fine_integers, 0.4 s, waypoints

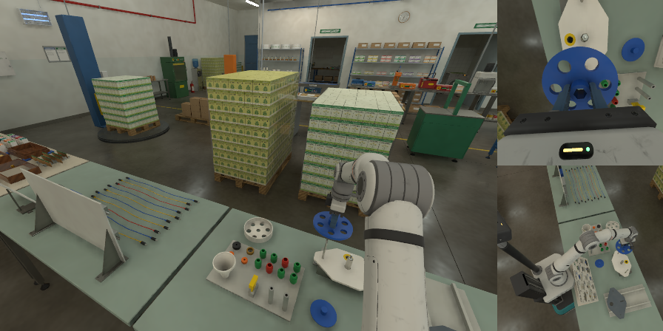R 687 -72 244, 1 1 -100, -96 30 0, 36. Base. Camera 14 164 838, 87 14 -48, 15 -99 0
68694,-7220,24438,-18579,25212,52,3580,0,0,0

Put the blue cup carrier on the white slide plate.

64511,-14178,22834,-18603,25252,43,2631,-11,0,-4
